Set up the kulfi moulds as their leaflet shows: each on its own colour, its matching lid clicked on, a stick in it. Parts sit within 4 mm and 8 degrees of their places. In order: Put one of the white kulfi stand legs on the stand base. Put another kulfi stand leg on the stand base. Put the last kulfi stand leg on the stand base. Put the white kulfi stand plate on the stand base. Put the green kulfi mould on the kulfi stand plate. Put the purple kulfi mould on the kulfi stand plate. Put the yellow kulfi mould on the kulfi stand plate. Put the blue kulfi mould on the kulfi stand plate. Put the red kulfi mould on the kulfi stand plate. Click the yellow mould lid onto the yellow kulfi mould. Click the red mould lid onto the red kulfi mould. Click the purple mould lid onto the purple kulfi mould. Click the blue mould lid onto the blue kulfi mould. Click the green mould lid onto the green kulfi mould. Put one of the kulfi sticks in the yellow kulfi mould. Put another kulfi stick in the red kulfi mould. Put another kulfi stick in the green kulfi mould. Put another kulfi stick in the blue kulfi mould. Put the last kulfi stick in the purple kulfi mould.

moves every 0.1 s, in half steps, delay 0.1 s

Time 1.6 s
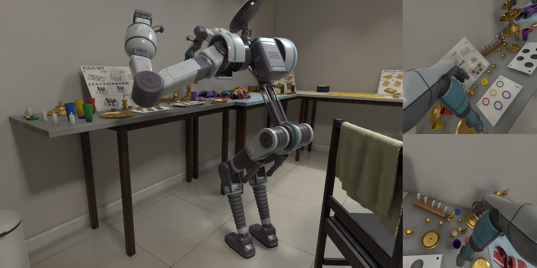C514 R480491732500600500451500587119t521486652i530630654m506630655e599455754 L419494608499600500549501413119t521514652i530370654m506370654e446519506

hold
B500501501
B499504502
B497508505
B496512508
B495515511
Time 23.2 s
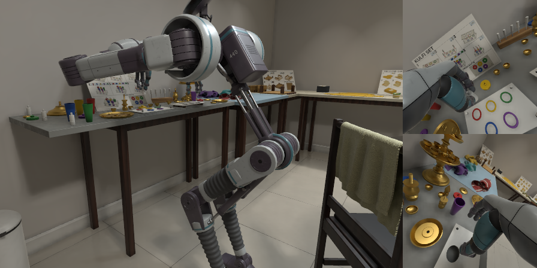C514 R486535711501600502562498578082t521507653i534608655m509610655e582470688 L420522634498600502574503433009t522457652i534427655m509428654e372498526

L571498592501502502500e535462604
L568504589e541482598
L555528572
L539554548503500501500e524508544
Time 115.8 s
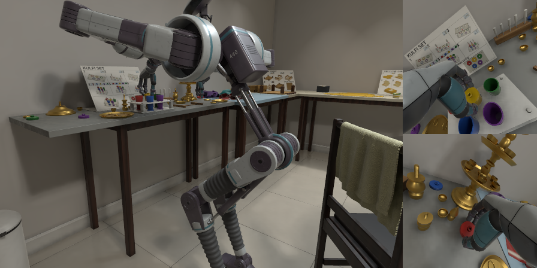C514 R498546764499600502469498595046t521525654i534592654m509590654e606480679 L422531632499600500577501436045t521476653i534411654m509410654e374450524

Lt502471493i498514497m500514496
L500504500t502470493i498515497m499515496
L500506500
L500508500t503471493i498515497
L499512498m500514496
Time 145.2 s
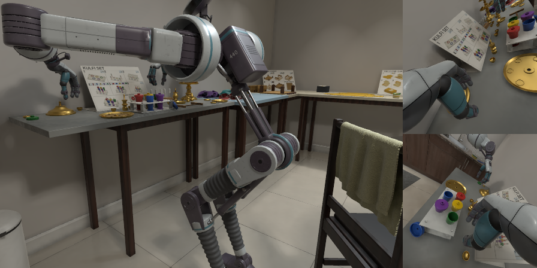C514 R431517658498600501430499429038t521530653i534588654m509588654e558472692 L329529570501600503498503400060t521482653i534402655m509402655e375472442

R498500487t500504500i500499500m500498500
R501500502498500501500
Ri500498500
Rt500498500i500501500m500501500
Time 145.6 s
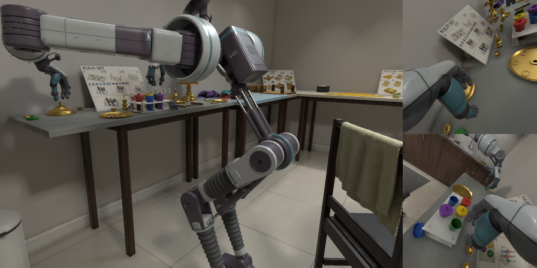C514 R431517655499600500434499425033t522533653i533587654m509586654e557472692 L325529568500600502499502400060t521482653i534402655m509402655e375472442

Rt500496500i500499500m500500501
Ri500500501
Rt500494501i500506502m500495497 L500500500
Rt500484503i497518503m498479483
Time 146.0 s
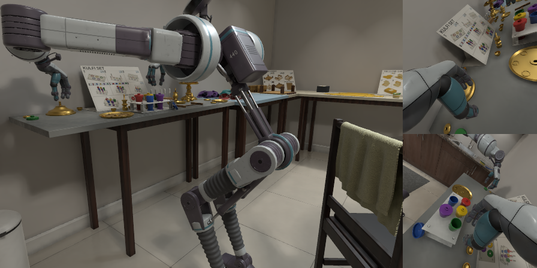C514 R431517655499600500434499425036t522530653i533587655m509587655e557472692 L325529568500600502499502400060t521482653i534402655m509402655e375472442

Rt500470502i493531501m498470462
Rt500465499i492535497m500473451
Ri493522496m501489461
Rt500484496i494512496m501499477
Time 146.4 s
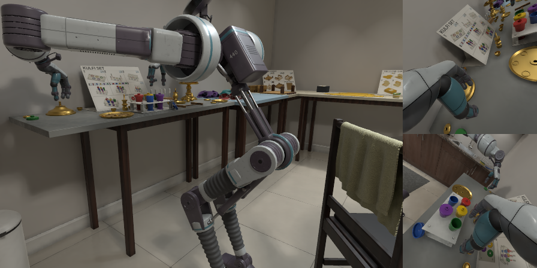C514 R431517655499600499434499425070t521498655i526622656m507554610e557472692 L325529568500600502499502400060t521482653i534402655m509402655e375472442

Rt500492498i496505498m501500489
Ri498502499m500499494
Ri499501500
hold
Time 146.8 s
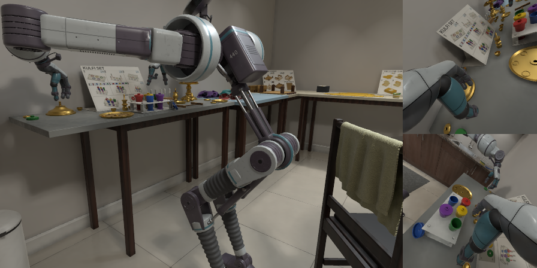C514 R431517655499600499434499425085t521486652i522629653m508554593e557472692 L325529568500600502499502400060t521482653i534402655m509402655e375472442

Ri500501500
hold
R503498498500502500500t500507502i500498501 L493502497
R512494492500510500500t500510502i500495502 L473508484500498500500
R518492488503520501500t500513501i500491502 L450516471500496500500
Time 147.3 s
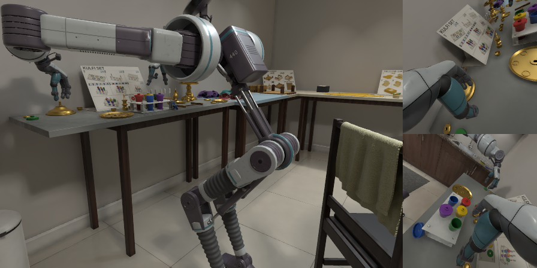C514 R431517655499600500433499426082t521489653i522629653m508554593e558472692 L324530568500600502499502400060t521482653i534402655m509402655e375473442

R522500486503530501500t500512500i500490501 L428522459500494500500
R520508487503536501500t500509499i500490500 L416528453500494500500e497508507
R518514488504538499500t500509500i500493499 L412528450500494500500
R518512488504536499500t500509500i500493499 L415526455501494502500
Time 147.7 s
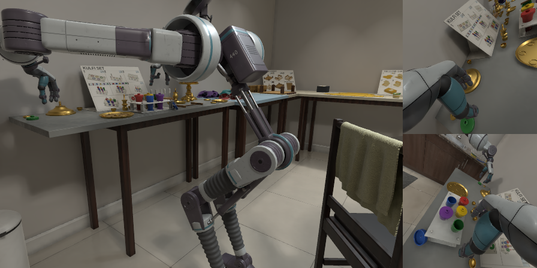C514 R435518652499600502418500443060t522504653i522615655m508554593e566471691 L309534559500600503503503400060t521482653i534402655m509402655e374475443

R517510489503536501500t500511500i500492500e532488493 L431522461499494503500
R517510489503538501500t500509500i500490500 L451516473
R517510489504538499500t500503500i500490500 L477506487498498501500
R515510490504538499500t500503500i500496500
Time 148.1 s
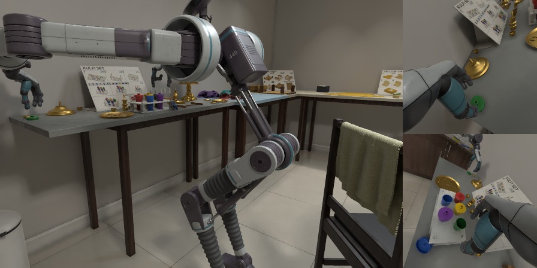C514 R439520650500600505406502467044t522515653i522604655m508554593e572469690 L296538553500600503506503400060t521482653i534402655m509402655e373478446

R513512491504538499500i500496500
R512510490504538499500m500500499
R514510488504538499500t500499500i499500500
R512508490504536499500t500501500i500499500
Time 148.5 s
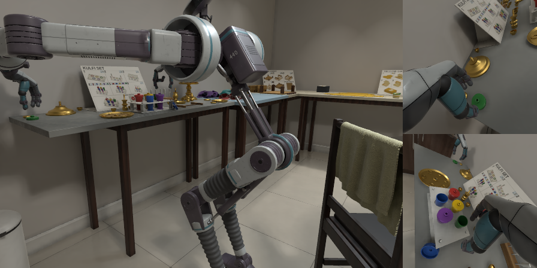C514 R442522648503600507400503494040t522517653i522599655m508554593e573468690 L295538553500600502507502400060t521482653i534402655m509402655e373478446

R512510490504536499500t499500500m500500501e486488500
R512510490504538499500t500501500i500499500m500500501
R512510490504538499500
R513510491504538499500
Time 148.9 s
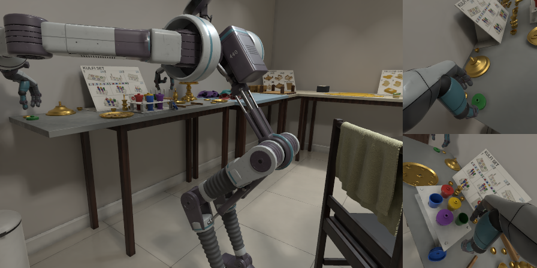C514 R445524646505600509402503521039t521517653i522599655m508554593e570467690 L295538553500600502507503400060t521482653i534402655m509402655e373478446

R512508492506538498500
R511508491506538498500
R512510490506538498500e457482504
R512510490506538498500
